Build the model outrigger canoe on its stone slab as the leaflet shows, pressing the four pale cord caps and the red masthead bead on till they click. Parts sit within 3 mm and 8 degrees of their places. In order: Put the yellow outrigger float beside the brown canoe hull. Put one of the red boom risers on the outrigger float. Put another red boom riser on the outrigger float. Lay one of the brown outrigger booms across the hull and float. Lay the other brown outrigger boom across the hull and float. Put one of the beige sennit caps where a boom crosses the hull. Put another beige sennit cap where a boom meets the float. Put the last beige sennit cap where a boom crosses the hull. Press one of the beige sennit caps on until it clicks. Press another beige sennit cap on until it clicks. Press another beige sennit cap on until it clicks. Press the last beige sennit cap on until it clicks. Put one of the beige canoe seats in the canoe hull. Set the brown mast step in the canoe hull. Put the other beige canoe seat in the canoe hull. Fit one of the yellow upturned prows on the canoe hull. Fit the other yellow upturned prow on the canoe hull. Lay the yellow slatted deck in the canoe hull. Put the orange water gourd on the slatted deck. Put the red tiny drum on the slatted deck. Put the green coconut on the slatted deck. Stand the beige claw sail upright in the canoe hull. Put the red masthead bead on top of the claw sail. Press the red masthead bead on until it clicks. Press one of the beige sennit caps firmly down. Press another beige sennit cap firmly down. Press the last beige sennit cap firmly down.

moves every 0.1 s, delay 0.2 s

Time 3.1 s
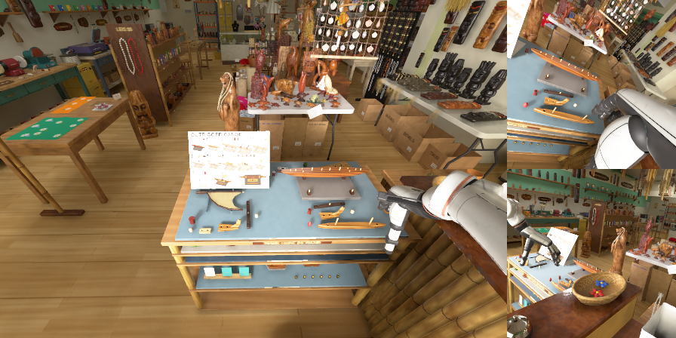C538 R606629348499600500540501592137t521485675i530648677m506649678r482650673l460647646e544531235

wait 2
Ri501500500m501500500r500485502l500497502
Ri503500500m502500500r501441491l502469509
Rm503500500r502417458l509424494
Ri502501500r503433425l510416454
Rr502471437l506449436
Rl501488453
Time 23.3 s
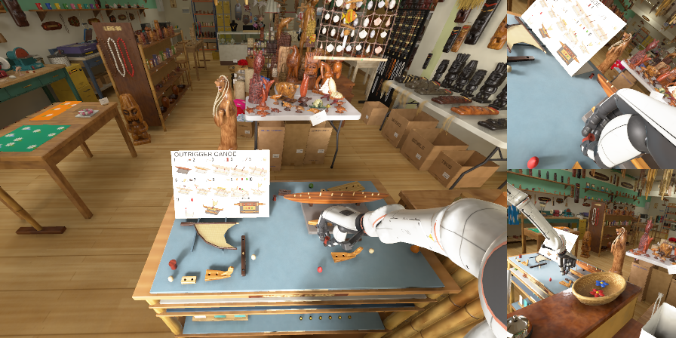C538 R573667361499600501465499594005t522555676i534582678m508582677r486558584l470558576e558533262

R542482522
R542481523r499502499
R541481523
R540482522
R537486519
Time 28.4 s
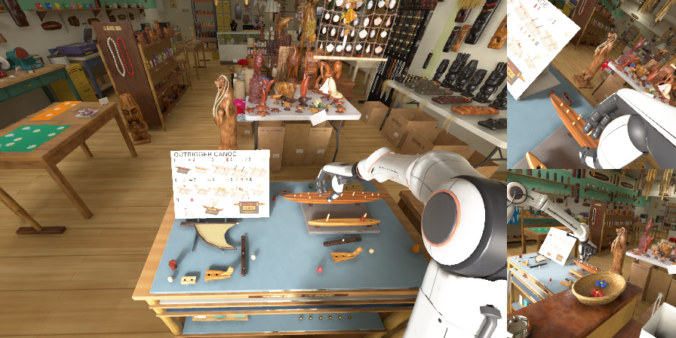C538 R577649403494600502471496596024t521544677i534589677m508590677r486557594l470555585e564542283

R451497523500502502500
R452499522499502502500
R453503522499502502500
R456509520500502501500
R460517518500502501500
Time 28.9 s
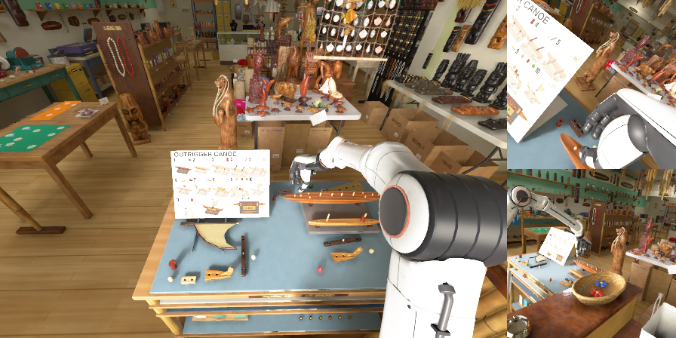C538 R550649416491600498476499597024t521544677i534589677m508590677r486557594l470555585e557545291

R465524516500501502500
R475531511
R485534507501501501500
R494527502
R499517500
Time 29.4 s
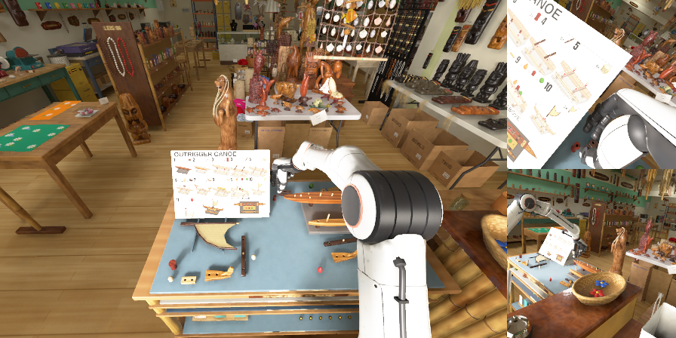C538 R532662425489599496478501597024t521544677i534589677m508590677r486557594l470555585e550553301

R501507499
hold
R501499498
hold
R501500499
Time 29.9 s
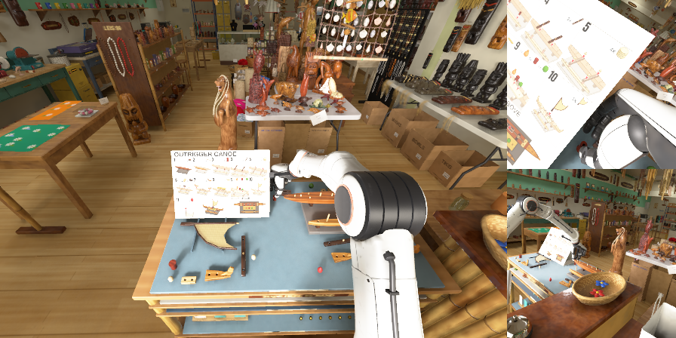C538 R530669426489599497478500598024t521544677i534589677m508590677r486557594l470555585e549556305

R501507499
R501515499
R500518499
R500515499
R500508499
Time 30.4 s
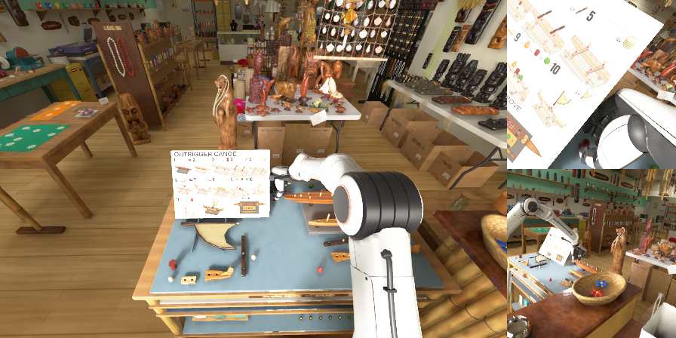C538 R530673426489599497479500598024t521544677i534589677m508590677r486557594l470555585e549557306

R501502498
hold
hold
hold
hold
hold
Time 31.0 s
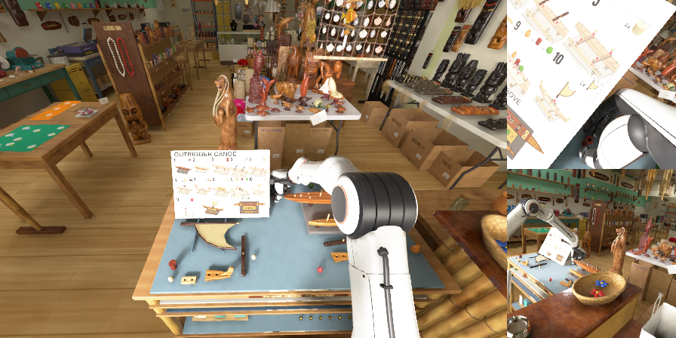C538 R530677426489599497479500598024t521544677i534589677m508590677r486557594l470555585e549559308

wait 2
R501498498t500505500i500497501m501496501
hold
Rt500505500i500495500m500495500
Rt500504500i500494500m500494500
Rt500504500i500494500m500494500
R500499499t500504500i500494500m500495500
Rt500499500m500499500
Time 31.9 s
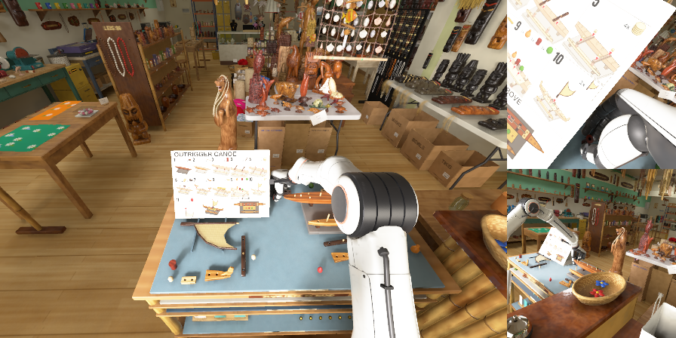C538 R531676426489599497479500598011t522551677i534583678m509582678r486557594l470555585e549559308

Rt500507497i499496498m500496498r500500499l500500499
Rt501515495i498494497m499494496r500500496l500500496
Ri498495498m499494497l501500496
R501495499r500500496l501501496
R501488499r500500496l501501496
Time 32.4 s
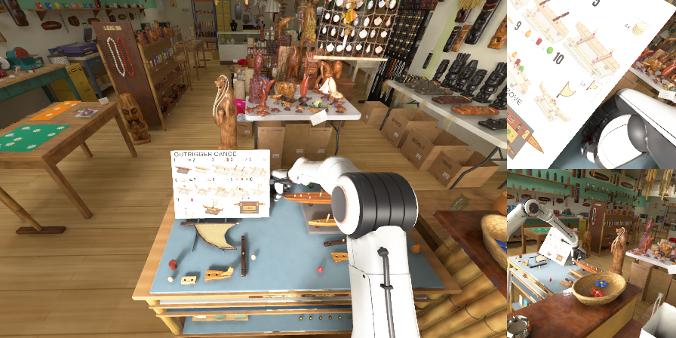C538 R530676426489599497479500598007t521552676i534580678m509580678r486557592l470555583e549559308

R501478498t501512497i499493498r500500496
R502469497r500501496l500501497
R506463494t501512496i498493497r500501496l500501497
R511462490t501514495i498492497m500494497r500501496l500501497
R516466486t502515495m500493497r499501496l500501497
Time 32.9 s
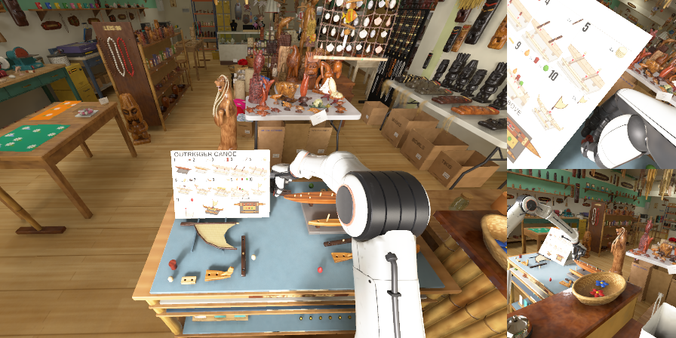C538 R531666425489599498479500598006t521553676i534580678m508580678r486557585l470557576e550555304

R522470481t502517494i498491496m500492496
R528475476r499502498l500501498
R533481472l500501499
R536487470i498491497r500502499
R538492468
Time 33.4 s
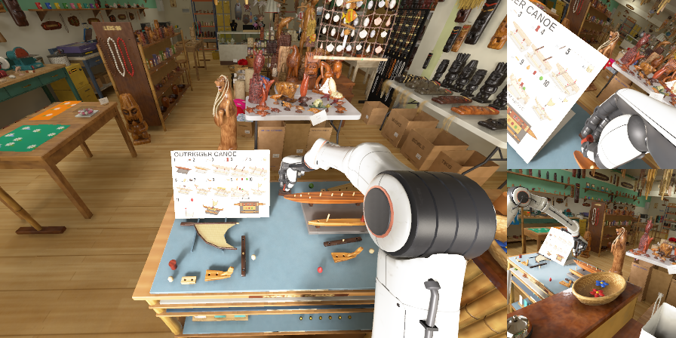C538 R542650416489599499479499598005t521553676i534580678m509580677r486559580l469559572e553546292

R539496467
R541499466
R541500466
R541500466
R538501467
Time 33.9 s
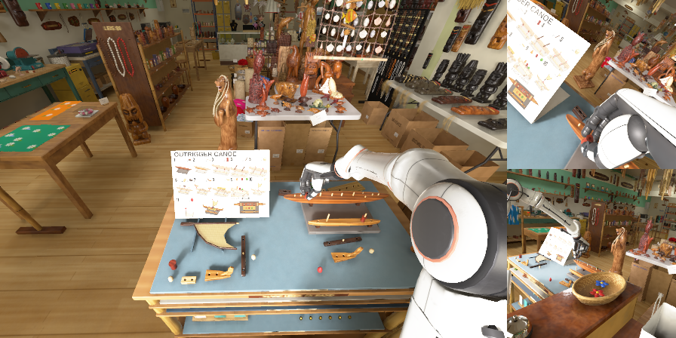C538 R562647399489599499479499598006t522553676i534580678m509580677r486560580l469559572e558539279

R533504471
R525507479
R514509487
R506507493
R502504497
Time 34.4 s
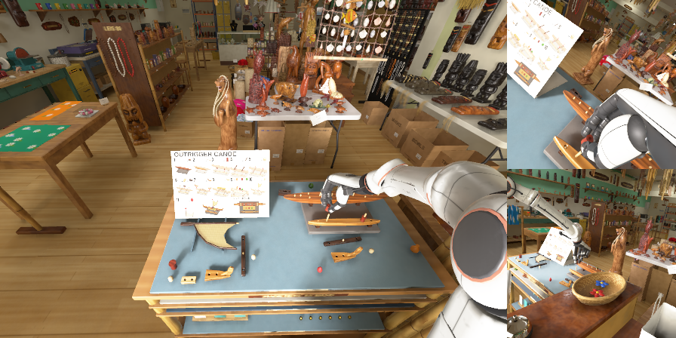C538 R579649385488599499479499598006t522553676i534580678m509580677r486560580l469559572e561536272

hold
R501499499
hold
R500499499501500500500
R500500498503500499500
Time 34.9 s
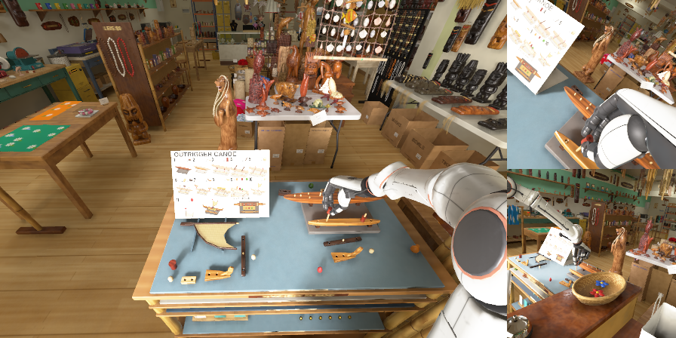C538 R579651384489599498478500598006t522553676i534580678m509580677r486560580l469559572e562536272

R501501497505500498500
R501501496506500498500
R501504496504500499500
R500507498
R500510499
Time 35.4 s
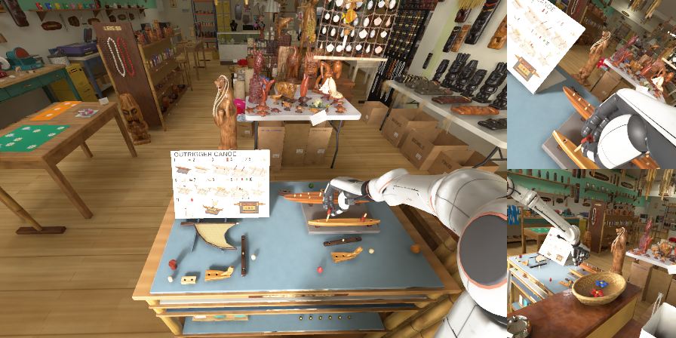C538 R580652383491600505478494597005t522553676i534580678m509580677r486560580l469559572e561536270

R500514499
R500518499
R500521499
R500518499501500500500
R500512499
